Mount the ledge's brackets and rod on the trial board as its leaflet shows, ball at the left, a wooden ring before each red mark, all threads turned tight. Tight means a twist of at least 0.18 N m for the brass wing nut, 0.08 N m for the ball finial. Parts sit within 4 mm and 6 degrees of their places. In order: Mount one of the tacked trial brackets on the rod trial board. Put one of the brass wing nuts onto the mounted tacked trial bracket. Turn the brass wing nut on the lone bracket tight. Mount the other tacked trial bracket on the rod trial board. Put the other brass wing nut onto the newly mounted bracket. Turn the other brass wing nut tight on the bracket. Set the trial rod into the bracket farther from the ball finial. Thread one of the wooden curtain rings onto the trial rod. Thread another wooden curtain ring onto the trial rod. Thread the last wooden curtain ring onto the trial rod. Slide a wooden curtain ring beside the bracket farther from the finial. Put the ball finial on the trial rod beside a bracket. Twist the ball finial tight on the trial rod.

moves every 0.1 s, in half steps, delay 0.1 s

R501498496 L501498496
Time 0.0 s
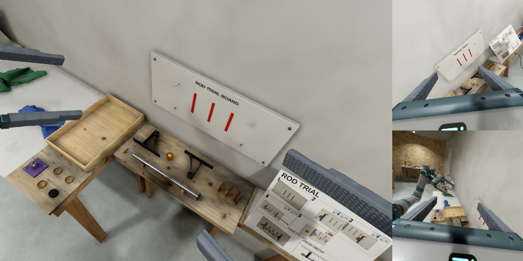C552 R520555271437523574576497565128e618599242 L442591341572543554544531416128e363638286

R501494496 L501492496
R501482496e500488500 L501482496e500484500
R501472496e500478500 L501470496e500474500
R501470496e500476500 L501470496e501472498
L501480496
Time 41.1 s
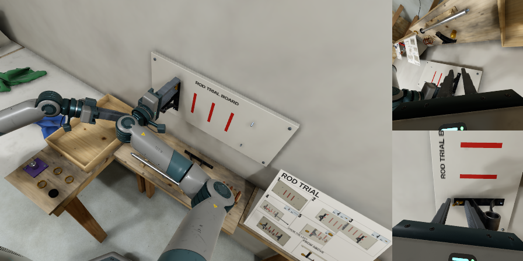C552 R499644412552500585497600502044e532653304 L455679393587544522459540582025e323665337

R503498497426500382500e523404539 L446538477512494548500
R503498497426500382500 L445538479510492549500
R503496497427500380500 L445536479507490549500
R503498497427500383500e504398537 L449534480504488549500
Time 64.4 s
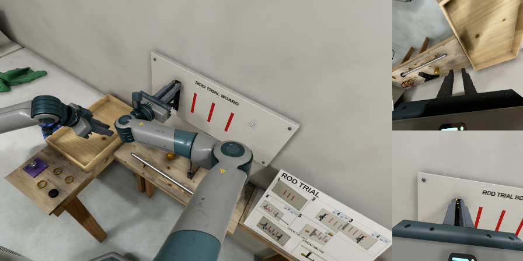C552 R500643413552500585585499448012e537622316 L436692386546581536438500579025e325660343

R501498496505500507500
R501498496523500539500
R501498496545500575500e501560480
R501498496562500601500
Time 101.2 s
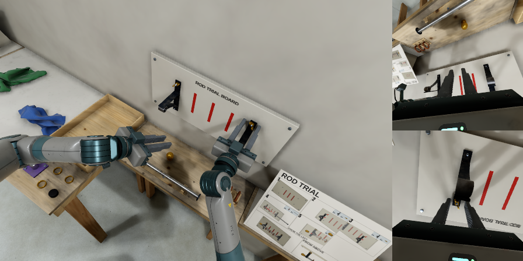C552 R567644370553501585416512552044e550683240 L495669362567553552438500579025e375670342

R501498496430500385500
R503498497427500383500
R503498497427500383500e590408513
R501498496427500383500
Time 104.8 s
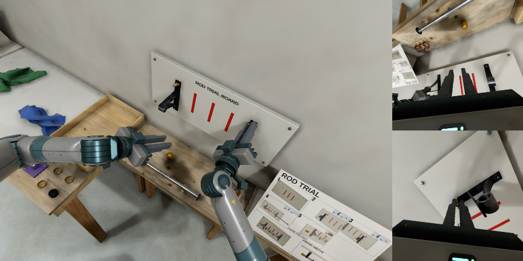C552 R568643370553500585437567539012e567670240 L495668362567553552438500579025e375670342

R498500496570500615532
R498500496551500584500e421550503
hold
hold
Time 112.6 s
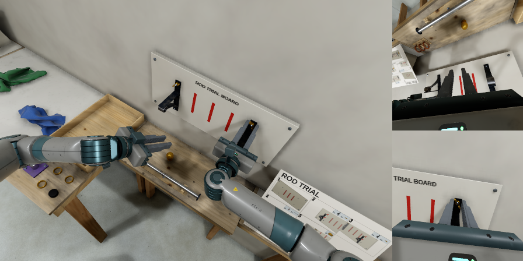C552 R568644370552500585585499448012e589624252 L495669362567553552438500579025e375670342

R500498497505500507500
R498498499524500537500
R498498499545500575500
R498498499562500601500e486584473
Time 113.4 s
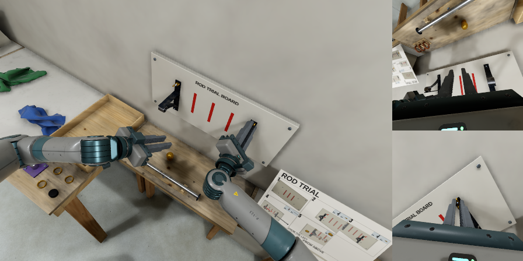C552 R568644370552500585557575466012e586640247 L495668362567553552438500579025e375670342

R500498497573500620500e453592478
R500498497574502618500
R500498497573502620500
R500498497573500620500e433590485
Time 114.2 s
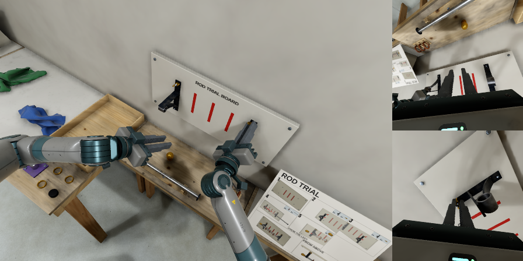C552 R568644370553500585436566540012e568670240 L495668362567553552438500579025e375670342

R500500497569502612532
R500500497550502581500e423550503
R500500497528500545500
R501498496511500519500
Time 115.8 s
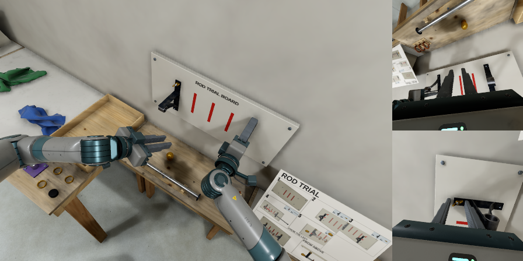C552 R568644370553499585506600497044e579656243 L495669362567553552438500579025e375670342

R501498498426500382500e542400528
R501498498426500382500
R501498498427500380500e529398534
R500498497426500382500
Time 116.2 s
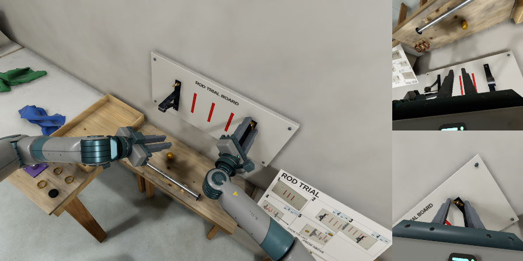C552 R568644370553499585564566461044e586641247 L495668362567553552438500579025e375670342

R500498497431500388500
R501496496450500419500
hold
R500498497488500483500 L500498497
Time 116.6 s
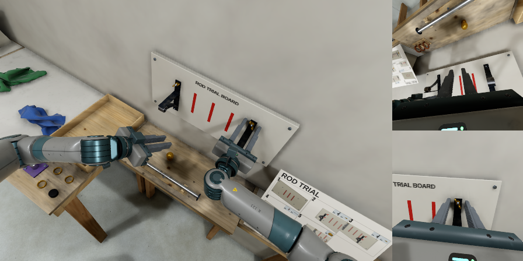C552 R568644370552499585585505448044e589626252 L495669362567553552438500579025e375670342

R500498497495500496463
hold
hold
hold
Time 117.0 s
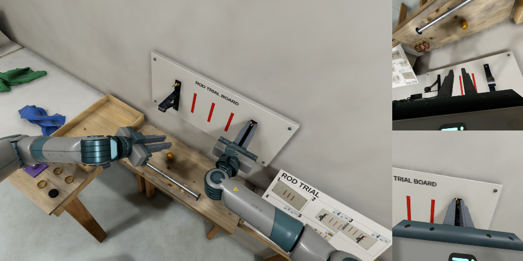C552 R568644370552500585585499448012e589624252 L495669362567553552438500579025e375670342

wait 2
R500498497524500537500e495526493
R498498499545500575500
R498498499564500605500
R500498497570500615500e478596470
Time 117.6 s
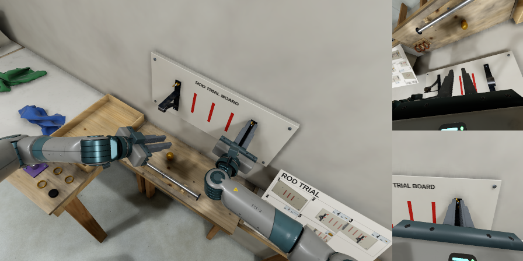C552 R568644370552500585584518449012e589627251 L495669362567553552438500579025e375670342

R500498497573500617500
R500498497574502618500e467596474
R500498497574502618500
R500498497574502618500
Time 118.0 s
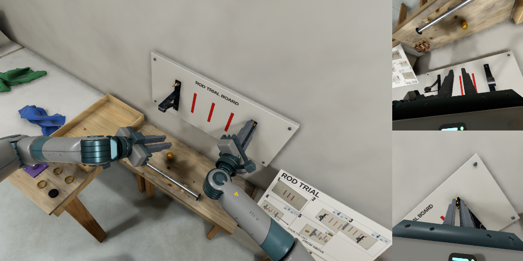C552 R568644370552500585550581469012e585643246 L495669362567553552438500579025e375670342

R500498497573500620500e446594477
R500498497573500620500
R500498497573500620500e434590483
R500500497571500619500
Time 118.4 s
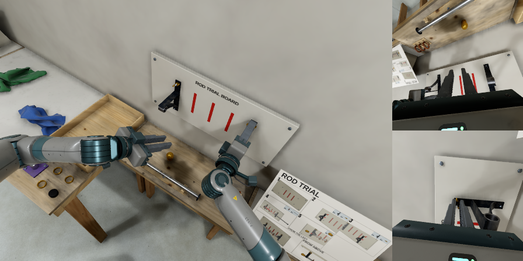C552 R568644370553500585486599509012e577659242 L495668362567553552438500579025e375670342

R500500497571500619500e419586489
R500500497573500620500
R500500497573502620500e400580497
R500500497568502613532
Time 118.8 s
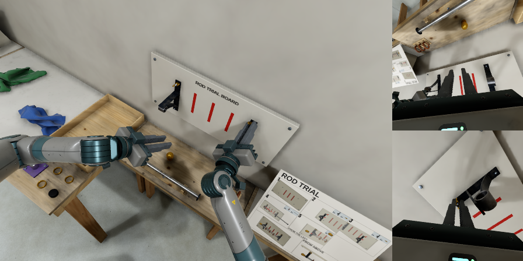C552 R568643370552500585431559543012e564673240 L495668362567553552438500579025e375670342

R500500497550502581500
R500500497528500545500
hold
R501496496500500500500
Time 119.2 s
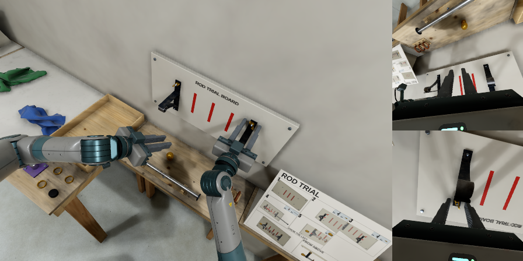C552 R568644371553501585415503553044e551683240 L495669362567553552438500579025e375670342

R501498496478500464500
R500498497456500427500e573452502
R500498497439500397500
R501498496430500385500e603416506
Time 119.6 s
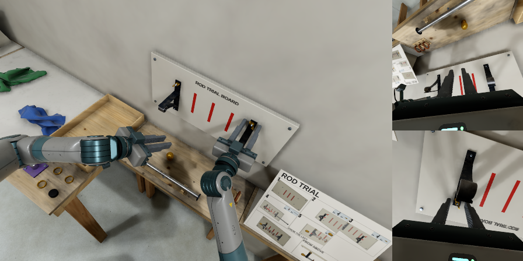C552 R568644370553500585417519552044e555680240 L495669362567553552438500579025e375670342

R501498496427500383500
R501498496426500382500
R501500496426500382500e579406517
R503498497426500382500
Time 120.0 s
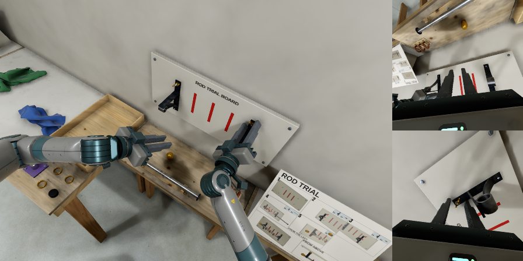C552 R567644370553499585451582531044e570667241 L495669362567553552438500579025e375670342

R503498497426500382500e567400523
R503498497427500383500
R501498496427500383500
R501498496426500382500e542400528
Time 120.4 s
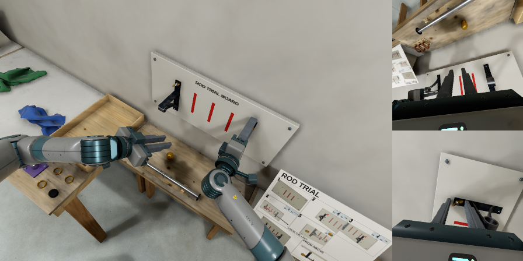C552 R568644370553499585515599492044e581652244 L495669362567553552438500579025e375670342

R500498497426500382500
R501496498426500382500
R501498498426500382500e521400535
R501498498431500388500
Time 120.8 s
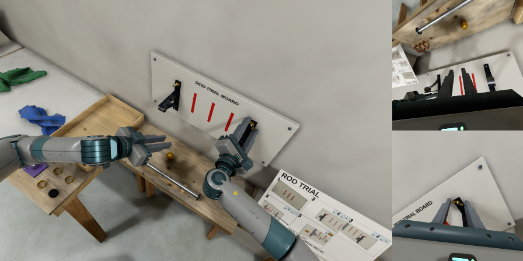C552 R568644370552499585570558458044e587637248 L495669362567553552438500579025e375670342

R501498496450500419500
R501498496472500455500
R500498497488500483500
R500498497497500495463
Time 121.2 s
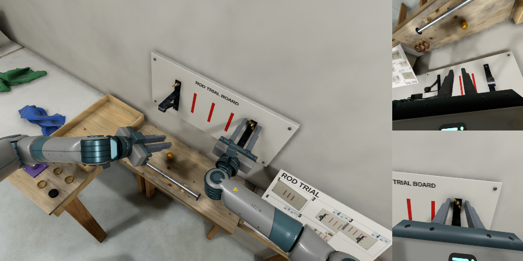C552 R568644370552499585585502448044e589625252 L495669362567553552438500579025e375670342

hold
hold
hold
R500498497504500508500
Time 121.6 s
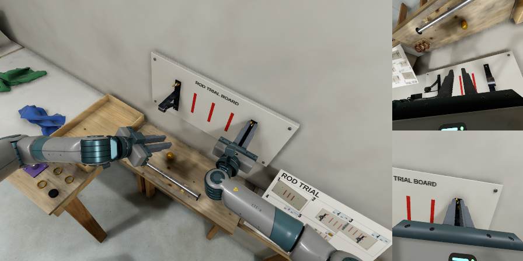C552 R568644370552499585585499448012e589624252 L495669362567553552438500579025e375670342

R500498497523500539500e495528493
R498498499544500573500
R500498497562500601500e486578476
R500498497571500613500
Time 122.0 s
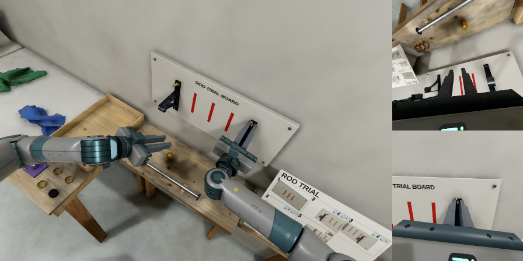C552 R568644370552500585584519449012e589628251 L495669362567553552438500579025e375670342

R500498497573500617500
R500498497573500617500
R500498497573500620500e460596473
R500498497573500620500
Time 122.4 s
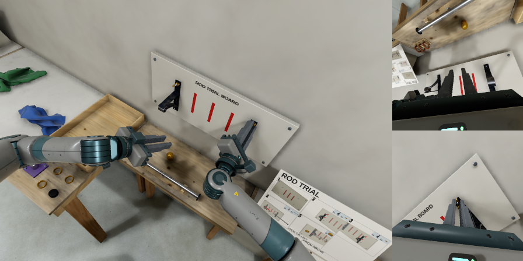C552 R568644370552500585550581470012e585643246 L495669362567553552438500579025e375670342

R500498497573500620500
R500498497573500620500e441592481
R500498497571502619500
R500500497571502619500e428588488
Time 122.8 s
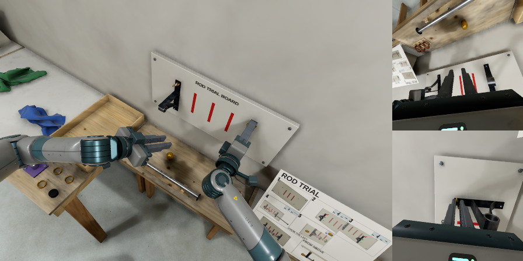C552 R568644370552500585486599509012e577659242 L495669362567553552438500579025e375670342

R500500497571502619500
R500500497573500620500e411584493
R500500497573500620500
R500500497571500613532e399574498
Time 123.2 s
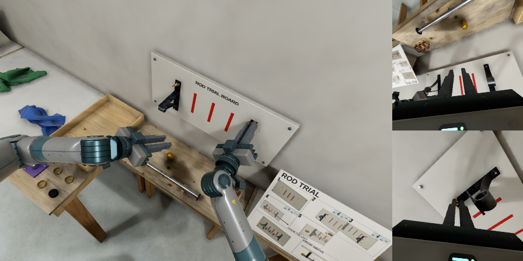C552 R568643370553500585431559543012e565673240 L495669362567553552438500579025e375670342

R500500497550500581500
R500500497528500545500
hold
R499498494500500500500
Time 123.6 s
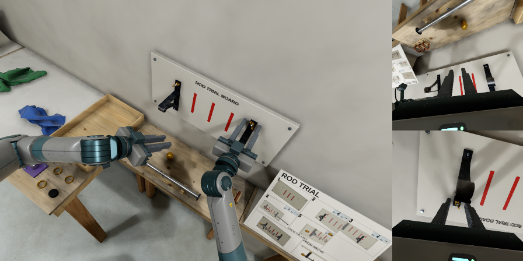C552 R568644371553500585415503553044e552682240 L495669362567553552438500579025e375670342

R499496494479500465500
R498496496456500427500e569452504
R500496497438500399500
R503500497430502385500e601416509
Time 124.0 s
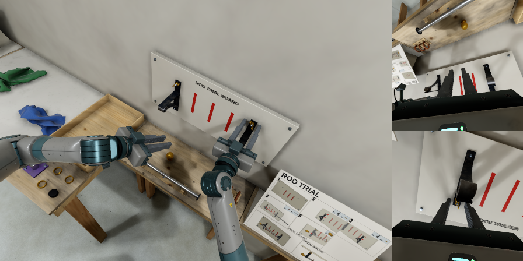C552 R568643370553500585416519552044e555680240 L495669362567553552438500579025e375670342

R503500497427500383500
R503500497426500382500
R503498497426500382500
R501498496426500382500e569404519
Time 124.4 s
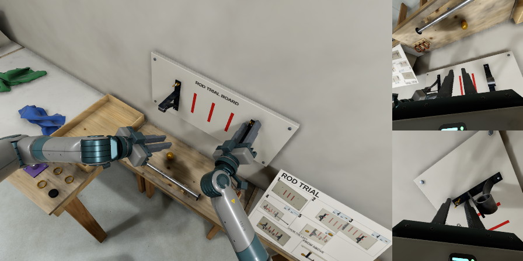C552 R568644371553499585451581531044e571667241 L495669362567553552438500579025e375670342

R501498496426500382500
R500498497426500382500e557400525
R501498498426500382500
R501498498426500382500e542400528
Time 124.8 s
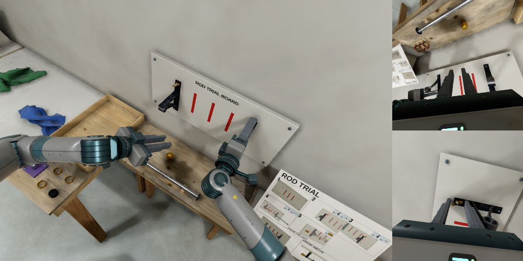C552 R568644370553499585514599492044e581652244 L495669362567553552438500579025e375670342

R501498498426500382500
R500498497426500382500e528398533
R501498496427500383500
R501498496431500388500
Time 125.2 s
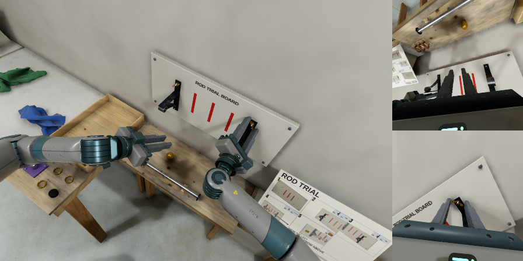C552 R568644371553500585570558457044e587636249 L495669362567553552438500579025e375670341

R501498496450500419500
R500498497471500453500e505456517
hold
R500496497497500495463
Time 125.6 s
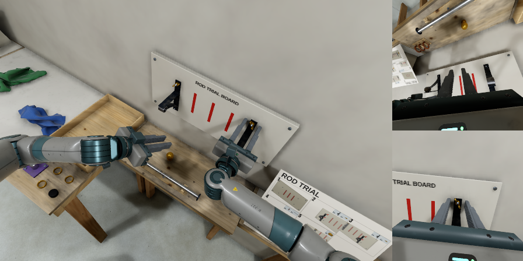C552 R568644370552499585585502448044e589624253 L495669362567553552438500579025e375670341

hold
hold
hold
hold
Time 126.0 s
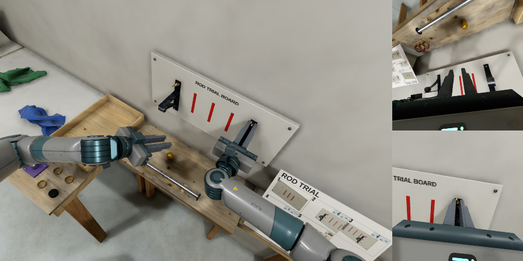C552 R568644370552499585585499448012e589623253 L495669362567553552438500579025e375670342

hold
R498498499523500539500
R498498499545500575500
R498498499564500605500e485590470
R500498497571500616500
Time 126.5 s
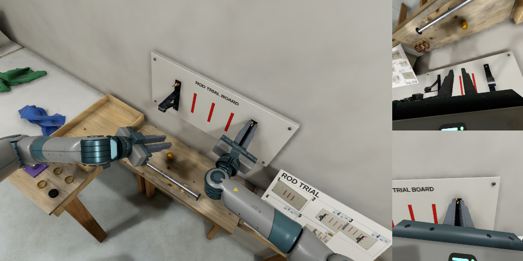C552 R568644370552500585582526449012e589627252 L495669362567553552439500579025e375670342

R500498497574500618500e475594470
R500498497574500618500
R500498497573500617500
R500498497573500620500e455596477
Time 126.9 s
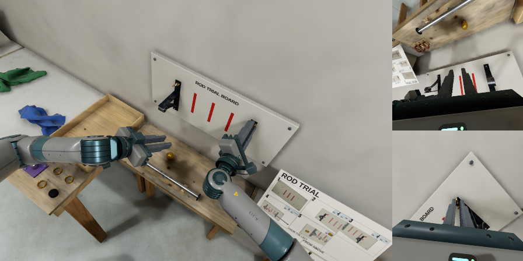C552 R568644370553500585543586474012e585642247 L495669362567553552438500579025e375670342

R500498497573500620500
R500498497573500620500
R500498497573500620500e434590483
R500498497574500618500
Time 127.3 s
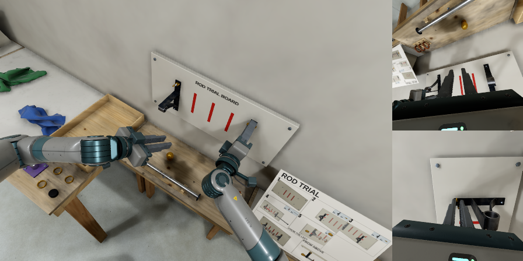C552 R568644370553500585478597514012e577658243 L495669362567553552438500579025e375670342

R500500497573500617500e419584489
R500500497571500619500
R500500497571500619500e403580496
R500500497571500619500
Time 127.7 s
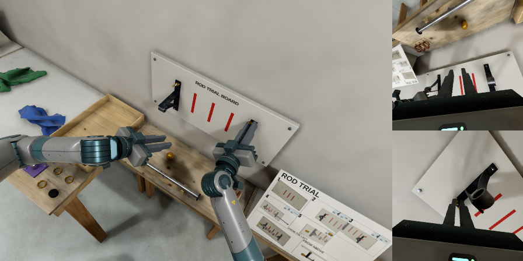C552 R568644370552500585427551545012e565673240 L495668362567553552438500579025e375670342

R500500497568502613500e393568506
R500500497564502605500
R500500497559500599500
R500500497559500596500e391542515
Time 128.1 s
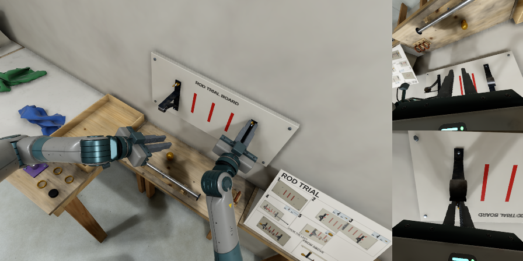C552 R568644370553500585417480552012e548684240 L495669362567553552438500579025e375670342

R498500499557500595500
R498500499557500595500
R498500499559500596500e385520526
R498500499556500591500
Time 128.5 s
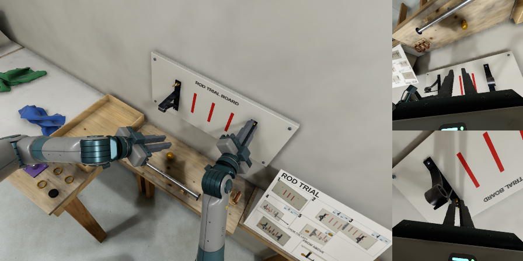C552 R568644370553500585442427536012e530691243 L495668362567553552438500579025e375670342

R500500497540500568500
hold
hold
hold
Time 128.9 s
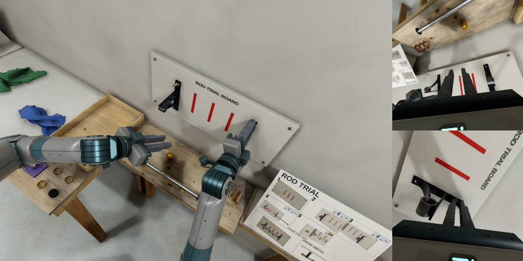C552 R568644370553500585471406518012e516693246 L495669362567553552438500579025e375670342

hold
R498500499502500504522
hold
hold
